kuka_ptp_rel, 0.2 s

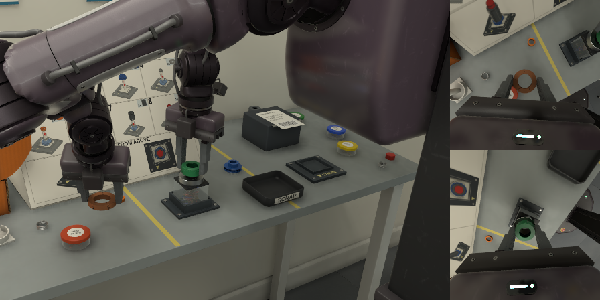R joints 78 1 -103 75 -74 -9 47, 437 58 96, 0 0 -100, -88 -47 0, 41. L joints 16 69 -44 112 -46 -24 -107, 435 257 80, 35 -23 -91, -56 -83 0, 51. Torso joints 805. Base. Camera -384 603 594, 72 -55 -42, -58 -81 7

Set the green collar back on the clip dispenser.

R: PTP_REL {A1 -0.10, A2 -0.11, A3 0.00, A4 -0.15, A5 -0.09, A6 -0.08, A7 23.97}
R: GRIP(26.0)
L: PTP_REL {A1 -0.03, A2 -0.02, A3 -0.02, A4 -0.05, A5 0.07, A6 0.01, A7 -0.07}
L: GRIP(43.0)
